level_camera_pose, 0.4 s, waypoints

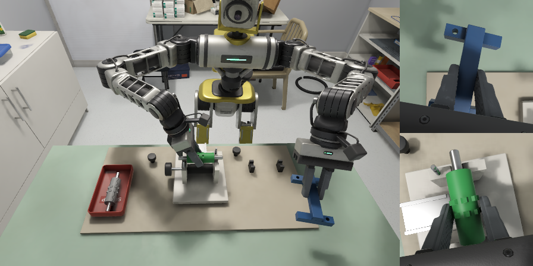R 5 546 439, 45 89 -10, 3 -12 -99, 35. L 271 468 277, -9 87 -49, -99 0 17, 21. Camera 1498, 1 71 71, 100 -2 0
R501636360545589490503488401035 L568617319491587451401500517021

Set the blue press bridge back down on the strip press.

R501641360545589490503488401000 L568617319491587451401500517000
